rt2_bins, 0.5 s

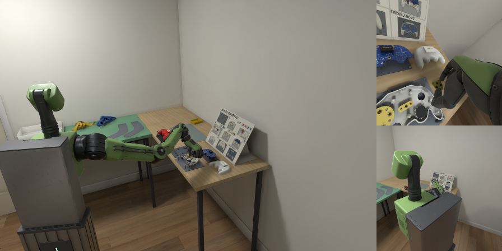R 422 -673 66, 0 0 -100, -57 -82 0, 13, tips 17 26 106, 18 64 107, 7 44 70, -10 41 62. Base. Camera -1006 -519 892, 92 -7 -38, -9 -99 -4

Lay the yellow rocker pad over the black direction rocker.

0 126 127 128 128 128 128 223 128 128 128 128 128 128 128 128 128 128 128 128 105 127 146
